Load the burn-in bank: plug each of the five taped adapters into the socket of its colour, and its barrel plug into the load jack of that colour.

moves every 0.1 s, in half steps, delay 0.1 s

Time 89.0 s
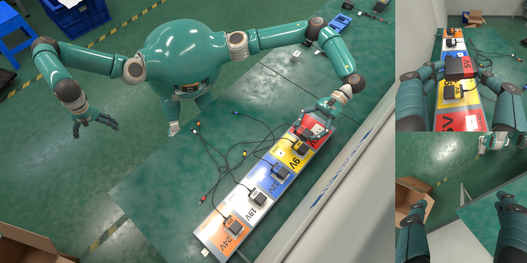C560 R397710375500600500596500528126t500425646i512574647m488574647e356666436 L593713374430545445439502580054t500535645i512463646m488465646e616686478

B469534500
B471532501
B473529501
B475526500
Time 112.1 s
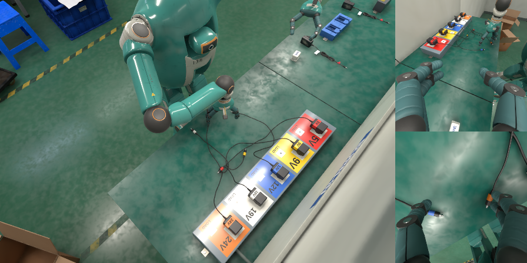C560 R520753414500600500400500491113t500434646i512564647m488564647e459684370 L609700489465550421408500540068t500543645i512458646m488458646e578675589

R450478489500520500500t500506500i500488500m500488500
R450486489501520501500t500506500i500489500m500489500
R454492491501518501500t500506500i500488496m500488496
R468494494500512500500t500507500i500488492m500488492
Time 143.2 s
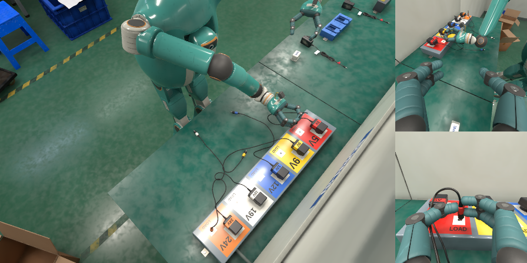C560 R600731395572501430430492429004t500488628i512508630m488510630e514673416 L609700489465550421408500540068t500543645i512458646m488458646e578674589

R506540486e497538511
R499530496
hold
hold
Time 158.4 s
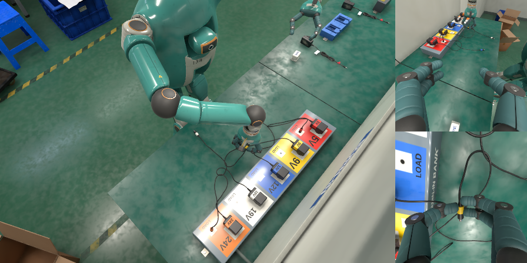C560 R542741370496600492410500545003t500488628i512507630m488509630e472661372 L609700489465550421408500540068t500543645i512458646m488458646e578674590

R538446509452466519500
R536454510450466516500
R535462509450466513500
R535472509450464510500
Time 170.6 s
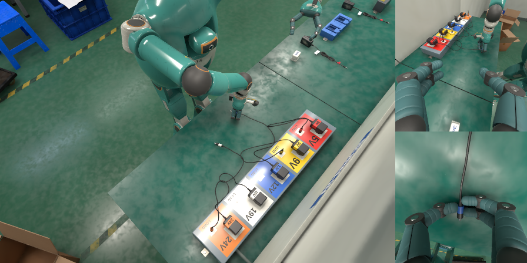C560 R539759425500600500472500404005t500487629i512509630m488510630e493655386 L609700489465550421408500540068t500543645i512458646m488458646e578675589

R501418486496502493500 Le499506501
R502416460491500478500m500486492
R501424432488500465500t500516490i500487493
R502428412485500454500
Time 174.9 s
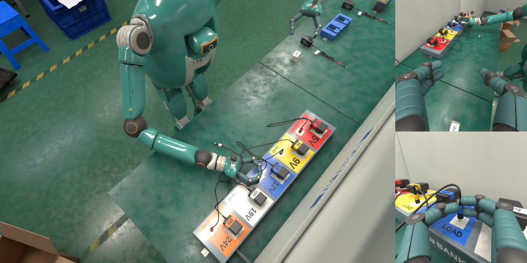C560 R554741340596501471471492405002t500489629i512507630m488509630e431721386 L609700489465550421408500540068t500543645i512458646m488458646e578675589

R503508500
R500510500
R497518500
R494526500501500501500
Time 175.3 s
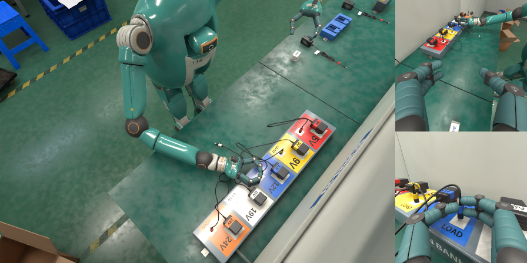C560 R554742340596500471471492405002t500489629i512507630m488509630e432721386 L609700489465550421408500540068t500543645i512458646m488458646e578675589

R493532501e500502500
R492536500e500502500
R492530500e499502501
Re497504503
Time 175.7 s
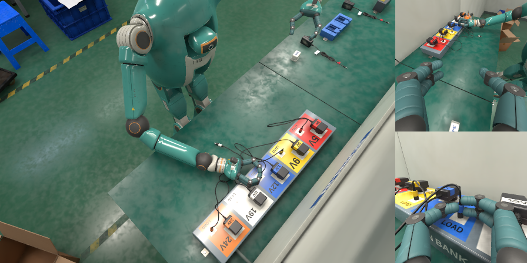C560 R554744341596499472472493404002t500489629i512507630m488509631e433720386 L609700489465550421408500540068t500543645i512458646m488458646e578675589

hold
R492530500
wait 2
R494520500
R497508500
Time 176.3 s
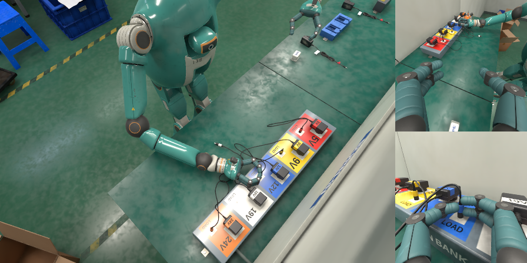C560 R554744341596499472472493404002t500489629i512507630m488509631e433720386 L609701489465550421408500540068t500543645i512458646m488458646e578675589

R497502500
R497498500
hold
R500498500
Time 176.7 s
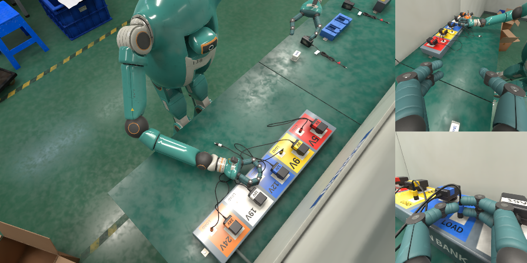C560 R554744341596501471471493404002t500489629i512507630m488509631e432720386 L609700489465550421408500540068t500543645i512458646m488458646e578675589

hold
hold
R497502500m500480487
R496504501t500515489i500489492m500487491
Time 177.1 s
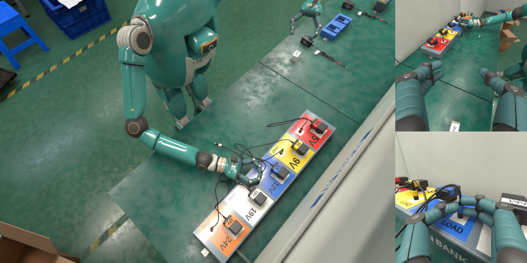C560 R554744341596501471471493404002t500489629i512507630m488509631e432720386 L609700489465550421408501540068t500543645i512458646m488458646e578675589

R496506501t500503496i500501498m500499497
Rt500494500i500510500m500508499
Rt500492501i500511501m500509499
Rt500491502i500511502m500509500
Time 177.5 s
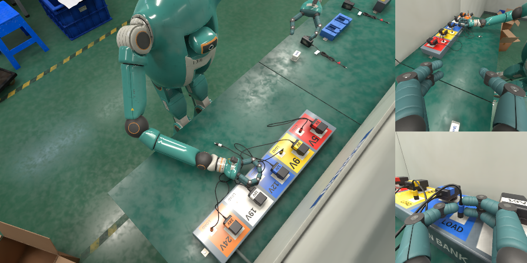C560 R554744341596501471471493404009t500486629i512512629m488513630e432720386 L609700489465550421408500540068t500543645i512458646m488458646e578675589

Rt500496501i500505501m500504501
Rt500499500i500501500m500501500
hold
R501504501
hold
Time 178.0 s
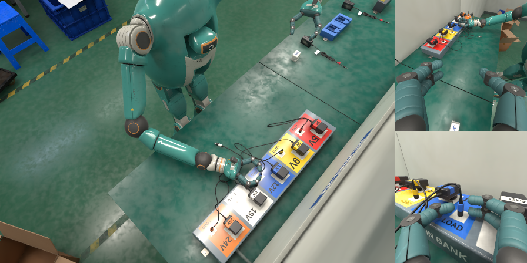C560 R554745341596501471471493404021t500480630i512519631m488519630e432720386 L609700489465550421408500540068t500543645i512458646m488458646e578675589

hold
R500500500
hold
R487498504t500498500i500502500m500502500
R464494511
R445488520504502507500
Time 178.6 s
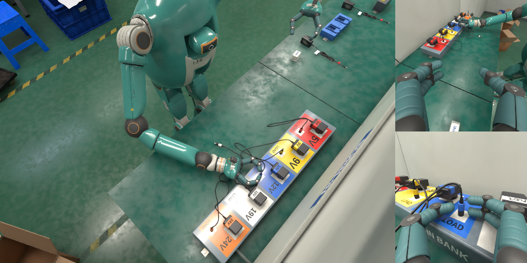C560 R553744341596501471471493404021t500480630i512519631m488519630e431721386 L609700489465550421408500540068t500543645i512458646m488458646e578675589

R440476530507504520500
R449468536510504534500
R467468535513502545500e462492505
R480470532517504549500e485458468
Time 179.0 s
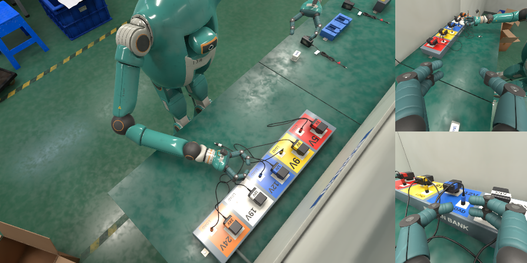C560 R542741346594513470470493405024t500479630i512520631m488520630e416723392 L609700489465550421408500540068t500543645i512458646m488458646e578675589

R483468532521506556500e501414429
R477464534524506565500e526392412
R470466538525508572500e554398422
R469468544527508575500
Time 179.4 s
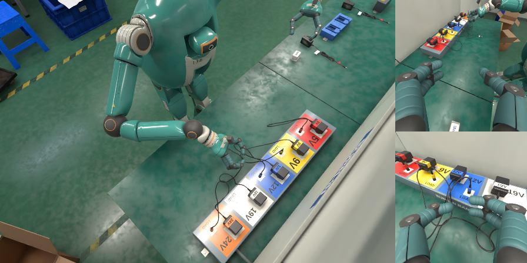C560 R536733354577557472469495405025t500479630i512520631m488520630e416707379 L609700489465550421408500540068t500543645i512458646m488458646e578675589

R466472552529508574500
R460488563530510572500
R454510571529512565500
R451534580528512555500e560488497
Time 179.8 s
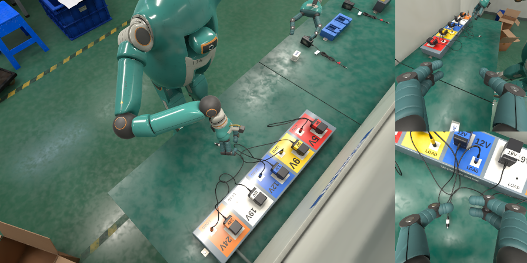C560 R528728364540590482465497406025t500479630i512520631m488520630e434692369 L609700489465550421408500540068t500543645i512458646m488458646e578675589

R457558569523510541500e534500502
R472572544516506526500e517516507
R485572522509502513500
R495556510504500504500
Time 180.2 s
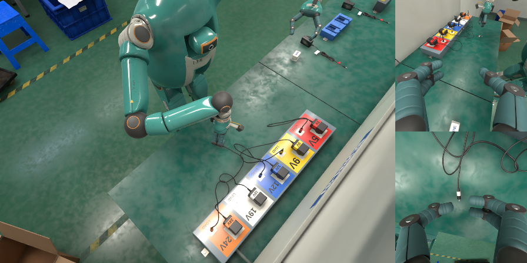C560 R517739381502600499458500409025t500479630i512520631m488520630e442692369 L609700489465550421408500540068t500543645i512458646m488458646e578675589

R500534503
hold
hold
hold
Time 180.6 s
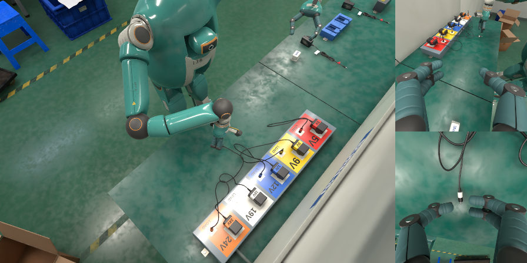C560 R516747382500600500458500409025t500479630i512520631m488520630e442696371 L609700489465550421408500540068t500543645i512458646m488458646e578675589

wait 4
R499498499
hold
hold
R500504500
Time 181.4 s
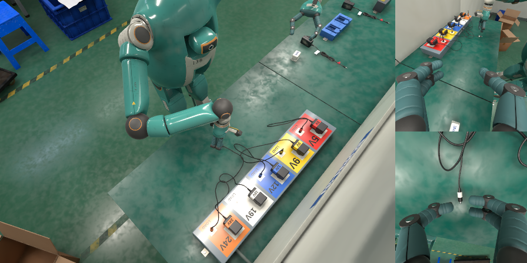C560 R516746382500600500458500409025t500479630i512520631m488520630e442695371 L609700489465550421408500540068t500543645i512458646m488458646e578675589

R499526501500504500500
R498550504501506501500
R498560504
R499558501
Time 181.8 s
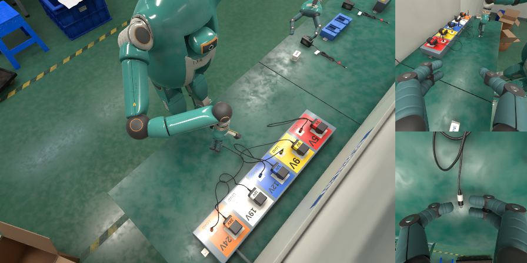C560 R516754382500600501456501410025t500479630i512520631m488520630e441698372 L609700489465550421408500540068t500543645i512458646m488458646e578675589

R500548500
R500536500
R500522500
R500522500
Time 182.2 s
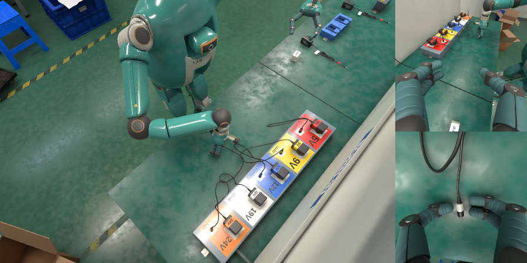C560 R516761382500600501456500410024t500479629i512520630m488520629e441702373 L609700489465550421408501540068t500543645i512458646m488458646e578675589

Rm500500502
Ri500501502
Rm500501503
Ri500502502m500502503
Rt500502500i500500501m500500501
Rt500505499i500497500m500498500
Rt500506499i500496500m500496500
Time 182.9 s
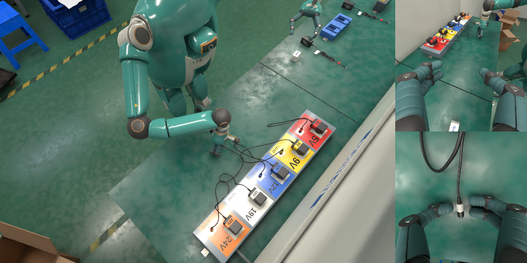C560 R516762382500600500456500410024t500479628i512520629m488520628e441702373 L609700489465550421408500540068t500543645i512458646m488458646e578675589

R503508500500500500500m500497501
R506498500t500502501
Rt500501501
Rt500501501i500498501m500498501
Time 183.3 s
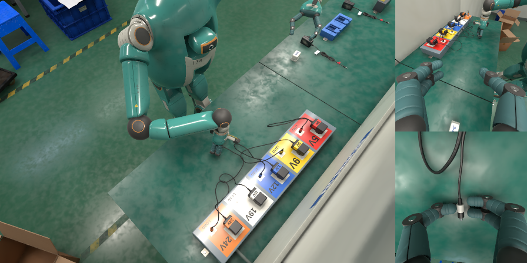C560 R516762382500600499455499411016t500484626i512517628m488518628e442702373 L609700489465550421408500540068t500543645i512458646m488458646e578675589

R501502501t500502500
Ri500498500m500497500
Rt500502499i500498500
Rt500502500i500498500m500498500
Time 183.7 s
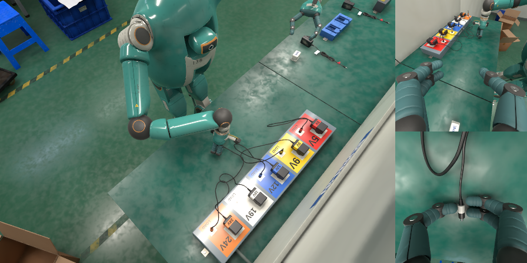C560 R517762382500600500455500410012t500486627i512515629m488516628e442702373 L609700489465550421408500540068t500543645i512458646m488458646e578675589

Rt500502500i500498500
Rt500502500m500498500
Rt500502500i500498501
Rm500498501
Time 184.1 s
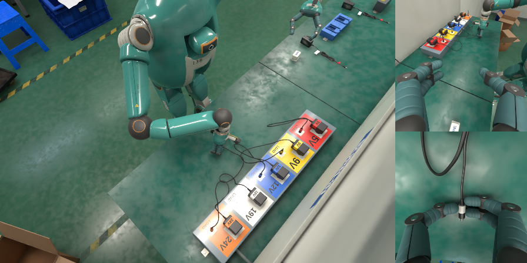C560 R517762382500600500456500410009t500488627i512513628m488514628e442702373 L609700489465550421408500540068t500543645i512458646m488458646e578675589

Ri500498500
Rt500502500i500498500m500497500
hold
Rt500503499i500498500m500497500
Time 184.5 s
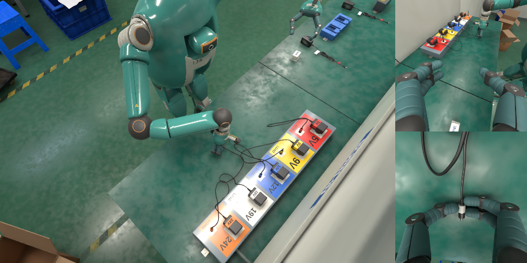C560 R517762382500600500455500410007t500488627i512512629m488513629e442702373 L609700489465550421408500540068t500543645i512458646m488458646e578675589

hold
hold
R500478500t500507497i500494498m500494498
R499450499t500512493i500490495m500489495
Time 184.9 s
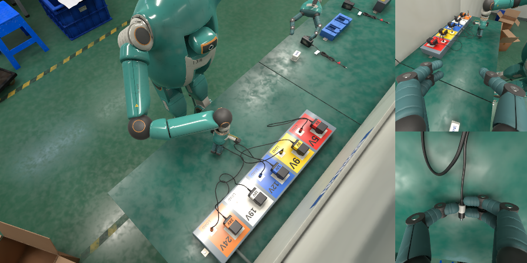C560 R517762382500600500456500410007t500488628i512512629m488513629e442702373 L609700489465550421408500540068t500543645i512458646m488458646e578675589

R500428494499502499500t500515490i500488493m500487493
R499420490496502493500i500488493m500487493
R499418469488500478500e464468487
R498422448481500464500
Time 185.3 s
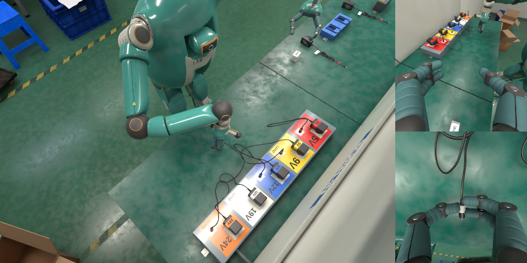C560 R517750381501600499455500411004t500490628i512510629m488512629e441695370 L609700489465550421408500540068t500543645i512458646m488458646e578675589

R499432433475502455500
R500440425470502449500m500486493
R500452425469500447500
R501462426469500447500
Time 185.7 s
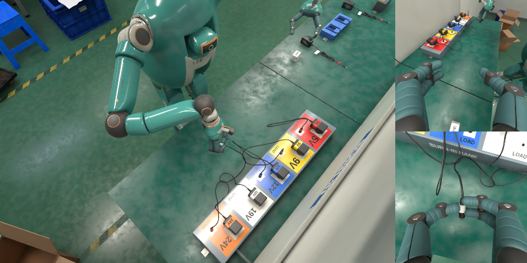C560 R517732366534592480453498412003t500490628i512510629m488512629e423689369 L609700489465550421408500540068t500543645i512458646m488458646e578675589

R502474425470500446500
R502486425470498446500
R503500422469498447500
R504512424469500447500e462588556
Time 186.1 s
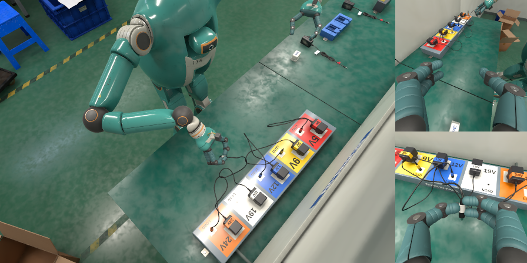C560 R518725349566564461452496412003t500490628i512510629m488512630e404690376 L609700489465550421408500540068t500543645i512458646m488458646e578675589

R505522422467498446500e486628574
R504530418467498446500e517638582
R510536418471500450500e549614563
R522534423475502458500
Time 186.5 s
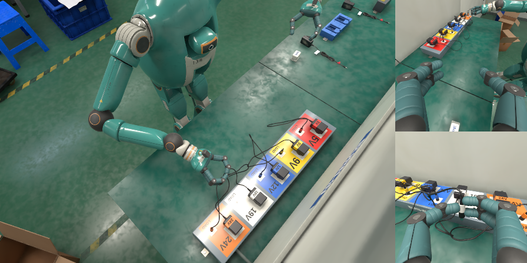C560 R519728333583529452452494412003t500490628i512510629m488512630e401713389 L609700489465550421408500540068t500543645i512458646m488458646e578675589

R537530440483502472500
R546524458
R534526478e545498481
R513532491500502500500e522498491
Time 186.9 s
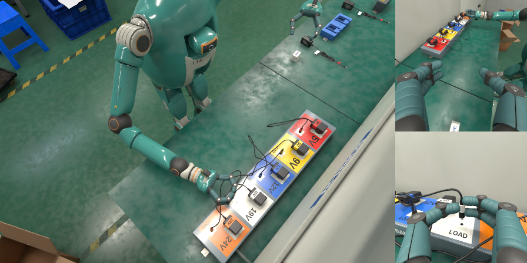C560 R525734318587500450450493413003t500490628i512510629m488512630e416721390 L609700489465550421408500540068t500543645i512458646m488458646e578675589

R500522497
hold
hold
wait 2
R501506499504500499500t500518487i500485491m500483490
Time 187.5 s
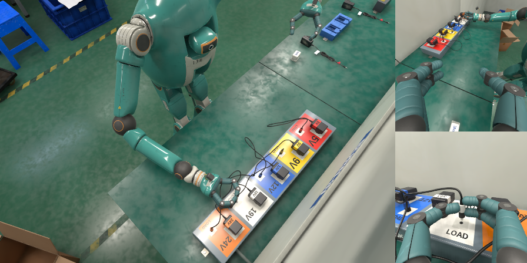C560 R528739316586499450450492414003t500490628i512510629m488512630e419721389 L609700489465550421408500540068t500543645i512458646m488458646e578675589

R504512499506500497500t500519486i500484491
R504512499504500499500m500482490
R503512497e505494493
R504510496t500520485i500484490
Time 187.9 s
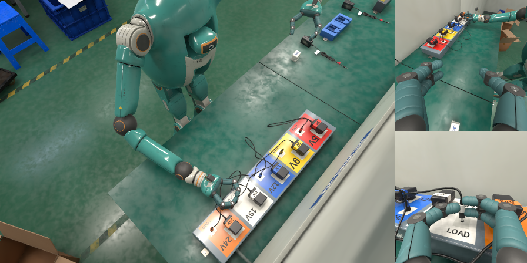C560 R529741316586500450450495414003t500490628i512509629m488512630e420721389 L609700489465550421408500540068t500543645i512458646m488458646e578675589

R504508496
R501508499
R500512500
R499520501
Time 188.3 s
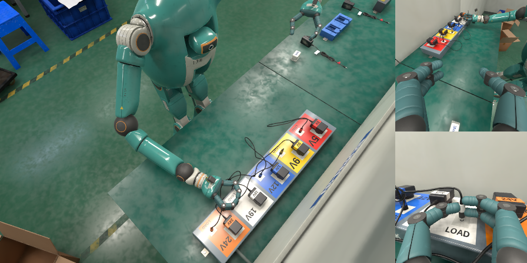C560 R530743316586500450450495414003t500490628i512509629m488511630e422720388 L609700489465550421408500540068t500543645i512458646m488458646e578675589

R496528504
R493534504
R493540504
R494540503
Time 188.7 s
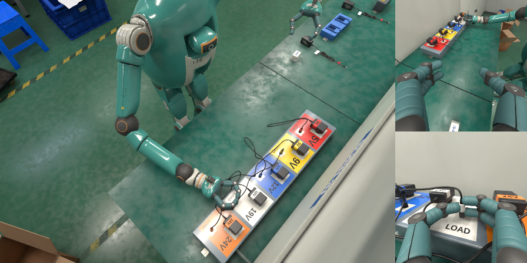C560 R529744316587498450450495414003t500491629i512510630m488512630e422721388 L609700489465550421408500540068t500543645i512458646m488458646e578675589

Rt500520484i500483489m500481488
hold
hold
hold
R496522501
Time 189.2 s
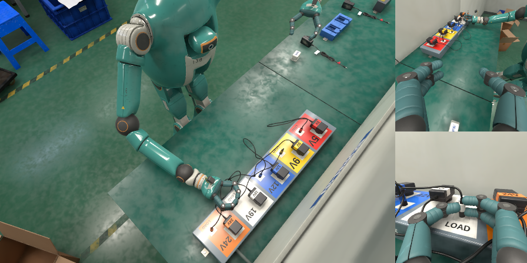C560 R529745316587498450450494414003t500491629i512510630m488512630e423721388 L609701489465550421408500540068t500543645i512458646m488458646e578675589

R499510501
R499504501
R500498500
hold
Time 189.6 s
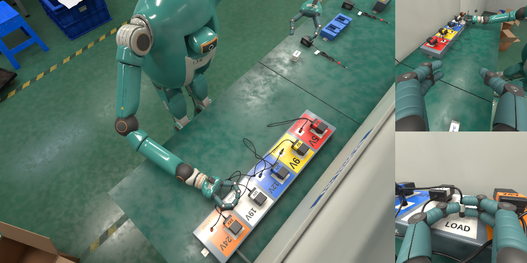C560 R529745316587500450450495414003t500491629i512510630m488512630e422721388 L609700489465550421408500540068t500543645i512458646m488458646e578675589

hold
hold
hold
R499502501
R499506501t500514489i500489493m500487492
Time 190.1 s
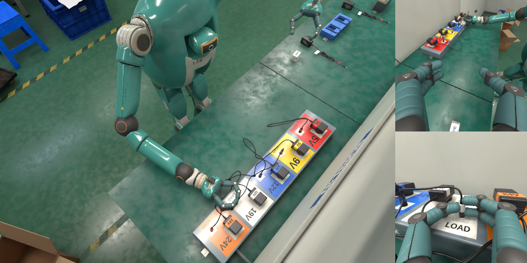C560 R529745316586500450450495414003t500491629i512510630m488512630e422721388 L609700489465550421408501540068t500543645i512458646m488458646e578675589

Rt500501497i500500498m500498497
Rt500491500i500507501m500505500
Rt500490501i500509501m500506500
R499506501t500490502i500509502m500506500
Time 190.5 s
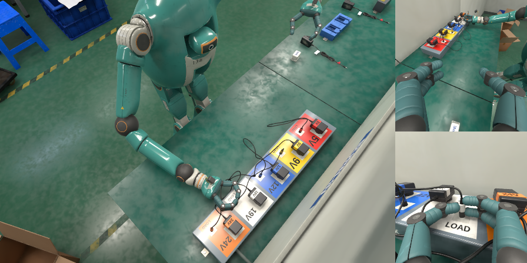C560 R529745316586500450450495414007t500488628i512511629m488513630e422721388 L609700489465550421408500540068t500543645i512458646m488458646e578675589

Rt500496501i500504501m500505500
R494504503t500497500i500503500m500506500
R480502510t500491500i500510500m500515500
R467498517t500485503i500518506m500526506
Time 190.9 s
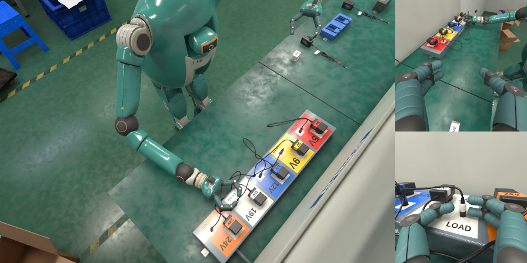C560 R529745316587500450450495414022t500480630i512519631m488519630e422721388 L609700489465550421408500540068t500543645i512458646m488458646e578675589

R461496522t500483510i500519513m500530513
R459492523t500483514m500525513
R460484525i500508508m500508509
R459476526i500504503m500495503
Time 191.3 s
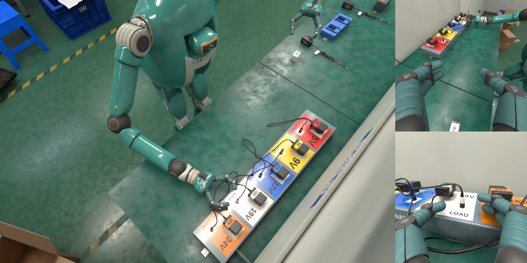C560 R521744321586500450450495414065t500462639i512539642m488550642e412722392 L609700489465550421408500540068t500543645i512458646m488458646e578675589

R455468527i500503502m500491501
R453460529m500493500
R453458529
R455460527
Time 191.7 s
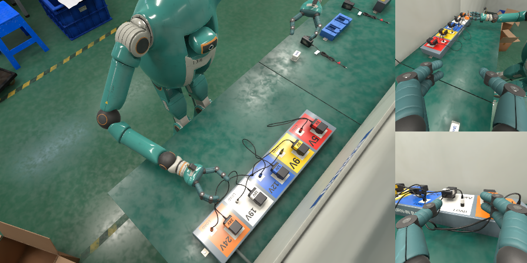C560 R511737327586500450450496414071t500456645i512543645m488545645e400721398 L609700489465550421408500540068t500543645i512458646m488458646e578675589

R462466524
R474474518
R487486509
hold
